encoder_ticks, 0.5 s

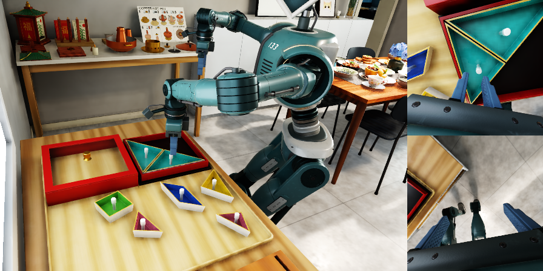R joints 100 51 -84 121 -78 98 -109, 373 -185 235, 0 0 -100, 0 -100 0, 110. L joints 101 57 -117 115 -91 72 64, 404 250 86, 0 -1 -100, 13 -99 0, 27. Torso joints 366. Base. Camera 255 1090 617, 6 -87 -49, -99 -11 8
3180,2630,1087,3422,1159,3163,804,110,3201,2695,718,3356,1010,2863,2781,27,366,0,0,2048

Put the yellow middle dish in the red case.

3180,2631,1087,3421,1159,3163,804,110,3228,3021,690,3591,909,2939,2714,27,366,0,0,2048
